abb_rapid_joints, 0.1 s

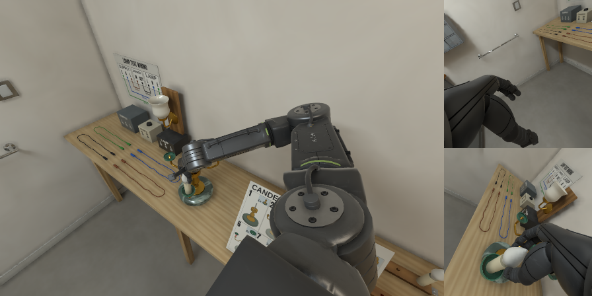R joints 63 75 -86 119 35 -64 82, 473 -346 1062, -1 0 -100, 93 -37 -1, 30, tips 14 19 104, 21 62 106, 4 60 106, -8 36 47, -18 35 43. L joints 3 96 -32 132 45 -31 71, 402 300 1098, 0 -27 -96, -100 -1 0, 65, tips 13 -1 104, 20 -78 106, 5 -78 105, -8 -34 55, -18 -33 50. Torso joints 916. Base. Head -53 41. Camera 104 -67 1594, 45 -60 -66, -79 -61 0
T_ROB_R: MoveAbsJ [62.8,75.3,-86.2,118.8,34.9,-64.3,81.6], vmax, fine, tool0;
T_ROB_R: g_MoveTo 29.5;
T_ROB_R: Set_thumb [13.7,18.8,104.4];
T_ROB_R: Set_index [21.5,62.3,106.0];
T_ROB_R: Set_middle [4.4,59.5,106.1];
T_ROB_R: Set_ring [-8.2,36.1,46.6];
T_ROB_R: Set_little [-18.3,34.8,42.6];
T_ROB_L: MoveAbsJ [3.0,96.3,-31.5,131.6,44.8,-30.9,70.7], vmax, fine, tool0;
T_ROB_L: g_MoveTo 65.0;
T_ROB_L: Set_thumb [12.8,-0.5,104.5];
T_ROB_L: Set_index [20.0,-78.1,105.5];
T_ROB_L: Set_middle [4.9,-78.2,105.2];
T_ROB_L: Set_ring [-8.5,-34.2,55.2];
T_ROB_L: Set_little [-17.6,-33.1,49.7];
Set_torso [916.4];
Set_base [0.0,0.0,0.0];
Set_head [-52.6,41.3];

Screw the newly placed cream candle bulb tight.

T_ROB_R: MoveAbsJ [62.9,75.2,-86.1,118.9,34.9,-64.4,81.6], vmax, fine, tool0;
T_ROB_R: g_MoveTo 43.2;
T_ROB_R: Set_thumb [12.7,11.8,104.4];
T_ROB_R: Set_index [20.5,68.8,105.0];
T_ROB_R: Set_middle [4.4,66.7,105.0];
T_ROB_R: Set_ring [-8.2,35.1,49.6];
T_ROB_R: Set_little [-18.3,33.8,45.6];
T_ROB_L: Set_thumb [12.8,-0.8,104.5];
T_ROB_L: Set_index [20.0,-77.4,105.4];
T_ROB_L: Set_middle [4.9,-78.4,105.3];
T_ROB_L: Set_ring [-8.5,-34.3,54.9];
T_ROB_L: Set_little [-17.3,-33.1,49.7];
Set_base [0.2,0.1,0.0];
